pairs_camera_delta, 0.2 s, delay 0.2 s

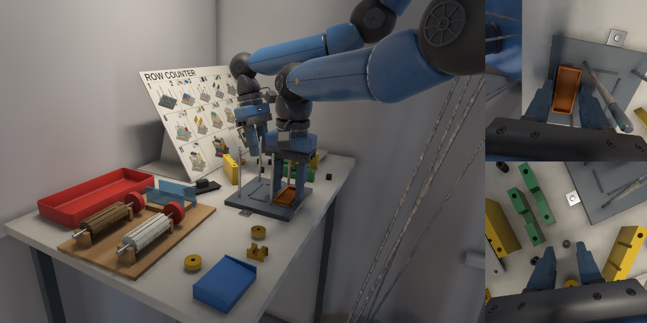R 47 -31 862, 20 97 14, -69 24 -69, 33. L 98 57 687, -1 94 34, -88 -18 45, 42. Base. Camera 326, 2 -94 -34

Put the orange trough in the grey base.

R: position x=+0 y=+0 z=+0 | L: position x=-10 y=-29 z=-33 rotation rx=+0.2 ry=-6.9 rz=-2.5 grip=+40 | base forward=+0 left=+0 turn_left=+0.0
